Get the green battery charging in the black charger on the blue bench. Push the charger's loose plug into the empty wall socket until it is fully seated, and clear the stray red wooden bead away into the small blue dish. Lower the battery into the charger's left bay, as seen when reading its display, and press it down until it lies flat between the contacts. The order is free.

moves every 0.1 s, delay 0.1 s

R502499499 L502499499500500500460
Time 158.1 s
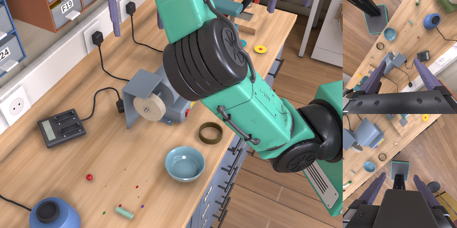C548 R567617436500600500596500529080e635577410 L483612406500600500404500471080e512580343

L499506497500502500460
L493517494500505500460
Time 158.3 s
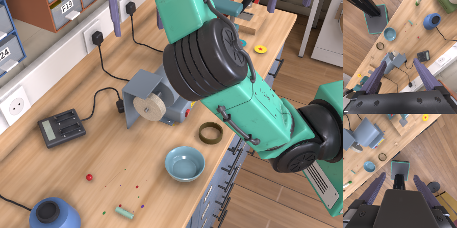C548 R567617436500600500596500529080e635577410 L483612406500600500404500471062e512580343

R501500499 L487529490500508500485
L483539488500511500500
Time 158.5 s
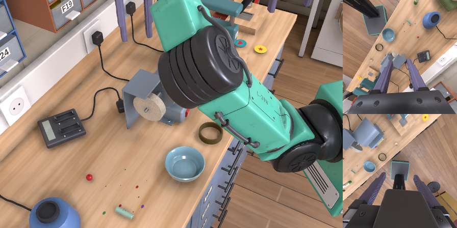C548 R568617436500600500596500529080e634577410 L481617405500600500403500476034e510582341

L481543487500512500500
L481543487500512501500e484524484
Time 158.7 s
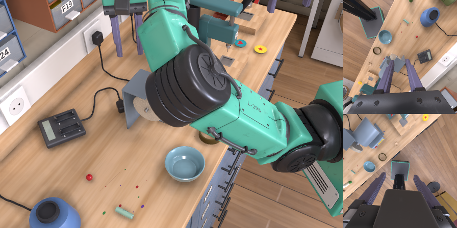C548 R567617435500600500596500529080e634577410 L477627402500600500401500485032e506586337

L481543487500512501500e486525485
L482543487500513501500e488525487
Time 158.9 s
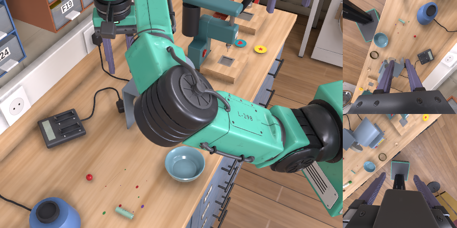C548 R567617435500600500596500529080e634577410 L472637399500600500400500494032e502592334

L482544487500513500500e490523489
L481544486500512500500e492520491
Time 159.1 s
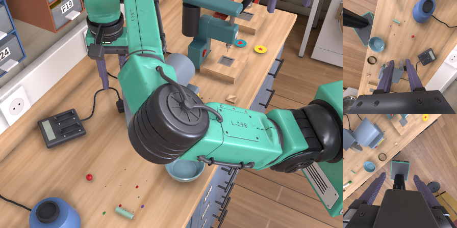C548 R567617436500600500596500529080e635577410 L468647397500600500400500504032e499598331

L480544486500512501500e495515493
L480543486500512501500
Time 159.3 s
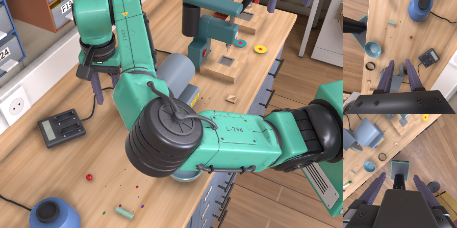C548 R567617436500600500596500529080e635577410 L463657394501600500401501513032e498602328

L481543487500512501500
L481543487500512501500
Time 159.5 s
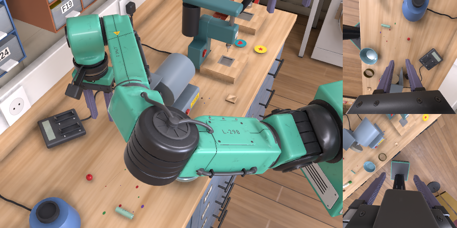C548 R567617435500600500596500529080e635577410 L458666392501600500403501522032e497605327

L480543486500512501500
L480543486500512501500
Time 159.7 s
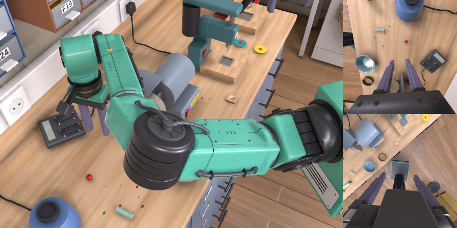C548 R567617436500600500596500529080e635577410 L454676389501600500405501531032e496608327

L480543486500512502500
L481544487500512502500
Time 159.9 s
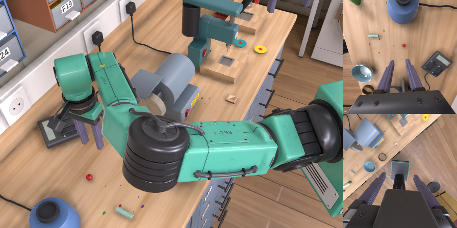C548 R567617436500600500596500529080e635577410 L450686386501600500409501540032e494611328

L484542489500511501500
L489538492500509501500
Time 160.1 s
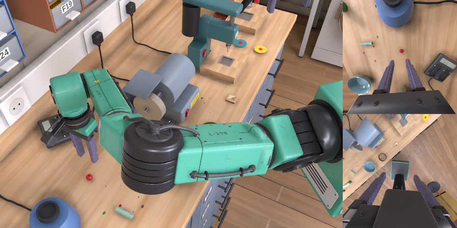C548 R567617435500600500596500529080e635577410 L446696384501600500413501549032e493614329

L494529495500506501500
L498519497
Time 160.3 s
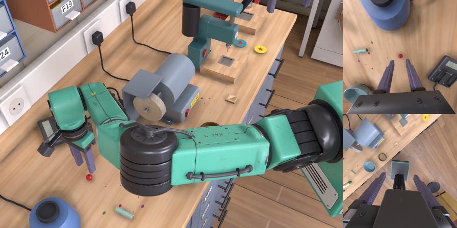C548 R567617436500600500596500529080e635577410 L444705383501600500416501554032e492619331

L500510498
hold
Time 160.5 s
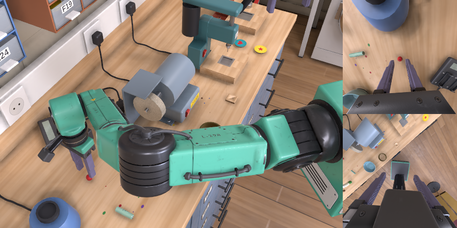C548 R567617436500600500596500529080e635577410 L443708382501600500417501555032e491621331

hold
hold
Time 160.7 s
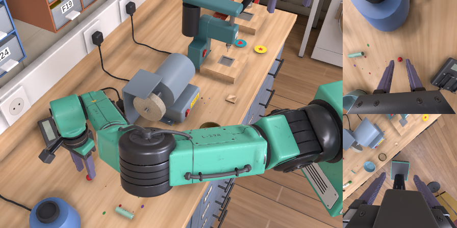C548 R567617436500600500596500529080e635577410 L443709382500600500417501555032e491621332

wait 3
L502498499
L502497499
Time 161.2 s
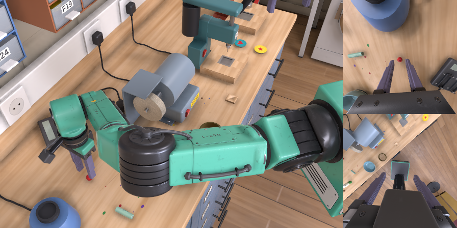C548 R567617436500600500596500529080e635577410 L443709382500600500417500555032e491621332

hold
hold
